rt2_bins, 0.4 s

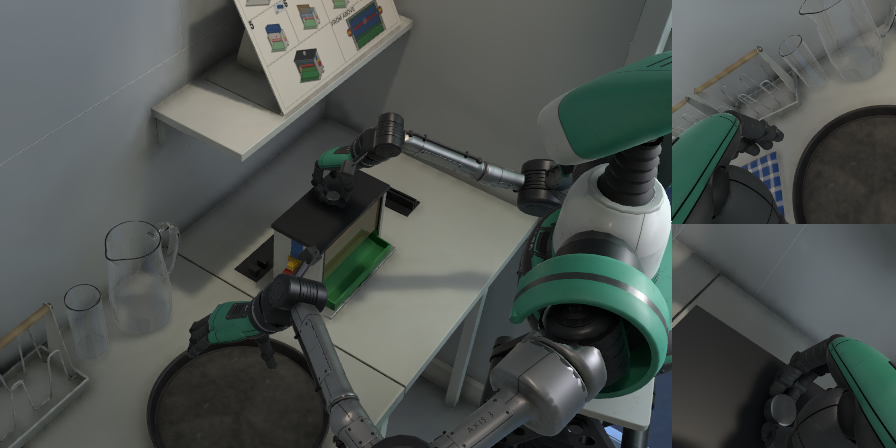R 501 -252 191, -2 2 -100, 96 -29 -2, 22, tips 15 27 125, 24 64 125, 6 64 125, -10 43 56, -22 42 51. L 503 205 244, 0 0 -100, -100 0 0, 96, tips 15 12 123, 21 -106 124, 4 -106 125, -13 -107 122, -28 -104 102. Base. Camera 130 990 1360, 20 -69 -69, -94 -33 6

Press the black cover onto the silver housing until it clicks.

0 128 128 127 128 128 128 174 128 121 129 128 133 129 128 133 129 128 128 128 128 128 128 128 128 128 128 128 128 0 128 128 128 128 128 128 128 128 128 128 128 128 128 128 128 128 128 128
